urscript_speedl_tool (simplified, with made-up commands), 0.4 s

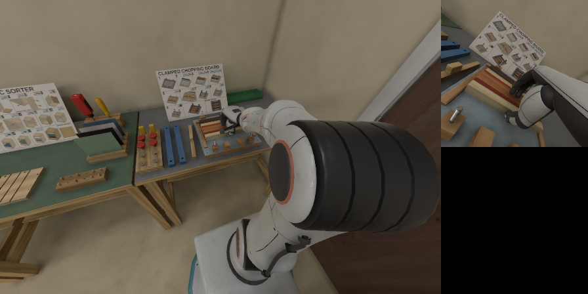R 37 524 636, -10 94 32, -30 -34 89, 48, tips 21 31 177, 34 101 178, 9 101 178, -14 57 94, -31 55 85. Base. Head -19 47. Camera 595, 0 73 68, 100 0 0

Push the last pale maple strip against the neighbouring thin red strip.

speedl(in_tool([-0.006, 0.003, -0.036, 0.00, 0.00, 0.00]), a=5)
rq_move(168)
set_thumb([0.003, 0.002, 0.000])
set_index([0.000, 0.000, 0.000])
set_middle([-0.002, -0.004, 0.000])
set_ring([0.000, 0.000, 0.000])
set_little([0.000, 0.000, 0.000])
set_base([0.000, 0.000, 0.000])
set_head([0.00, 0.00])
